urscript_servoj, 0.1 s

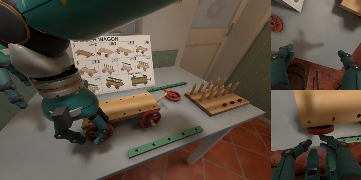R joints 95 12 -93 91 -93 71 -2, 319 107 816, -5 -1 -100, 18 -98 0, 21, tips 0 -19 146, 12 19 148, -12 18 146. L joints 71 77 -70 104 -92 77 -104, 443 326 882, 1 0 -100, -85 -53 0, 122, tips 0 70 145, 12 -69 147, -12 -69 147. Torso joints 479. Base. Head -3 36. Camera 195 -5 1050, 81 -4 -58, -5 -100 0
servoj([1.6638, 0.2088, -1.6243, 1.5818, -1.6223, 1.2317, -0.0381]) # right
rq_move(213) # right
set_thumb([0.000, -0.019, 0.146]) # right
set_index([0.012, 0.019, 0.148]) # right
set_middle([-0.012, 0.018, 0.146]) # right
servoj([1.2380, 1.3378, -1.2276, 1.8190, -1.6095, 1.3361, -1.8229]) # left
rq_move(9) # left
set_thumb([0.000, 0.070, 0.145]) # left
set_index([0.012, -0.069, 0.147]) # left
set_middle([-0.012, -0.069, 0.147]) # left
set_torso([0.479])
set_base([0.000, 0.000, 0.0000])
set_head([-0.0512, 0.6203])

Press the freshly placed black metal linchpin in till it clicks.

servoj([1.6736, 0.2235, -1.6652, 1.6802, -1.7384, 1.1928, 0.0859]) # right
rq_move(203) # right
set_thumb([0.000, -0.020, 0.146]) # right
set_index([0.012, 0.028, 0.151]) # right
set_middle([-0.012, 0.018, 0.147]) # right
servoj([1.2405, 1.3388, -1.2262, 1.8198, -1.6092, 1.3376, -1.8222]) # left
rq_move(10) # left
set_thumb([0.000, 0.069, 0.145]) # left
set_base([0.000, 0.000, -0.0006])
set_head([-0.0526, 0.6192])
